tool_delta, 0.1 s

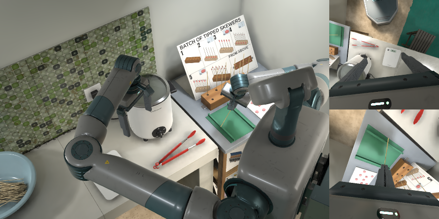R 211 1408 1290, -3 93 38, -82 -23 52, 1. L -182 1107 971, 0 100 0, -53 0 -85, 128. Base. Camera 1518, -6 74 68, 100 8 0

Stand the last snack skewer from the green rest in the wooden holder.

R481546485486469475499 L500500500500500500500
